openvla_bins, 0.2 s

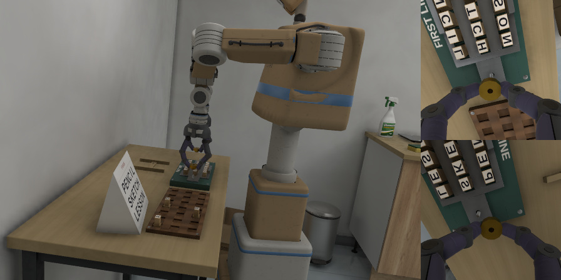R -53 32 1424, -11 97 23, -90 -20 39, 19, tips 0 -18 145, 0 18 145. L -56 85 1212, -10 97 23, 95 17 -28, 19, tips 0 17 145, 0 -18 145. Base. Camera 443, 11 -97 -23

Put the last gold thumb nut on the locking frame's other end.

137 136 124 132 95 119 9 128 128 128 128 128 128 128 128 128 128 128 128 9 128 128 128 128 128 128 128 128 128
